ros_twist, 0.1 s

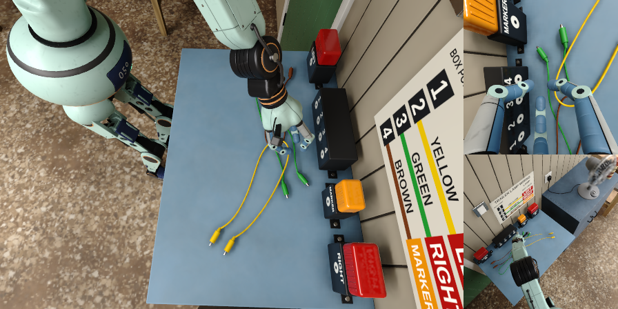R 620 -190 63, 52 -22 -83, -74 36 -56, 26, tips 0 -21 147, 18 11 147, -18 10 147. Base. Camera 515 -482 628, -8 38 -92, 98 20 0

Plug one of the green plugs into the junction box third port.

twist: {linear: {x: 0.009, y: -0.030, z: -0.017}, angular: {x: -0.28, y: -0.18, z: -0.59}}
gripper: {position: 0.025}
thumb: {thumb_x: 0.000, thumb_y: 0.000, thumb_z: 0.000}
index: {index_x: 0.000, index_y: 0.000, index_z: 0.000}
middle: {middle_x: 0.000, middle_y: 0.000, middle_z: 0.000}
cmd_vel: {linear: {x: 0.000, y: 0.000}, angular: {z: 0.00}}
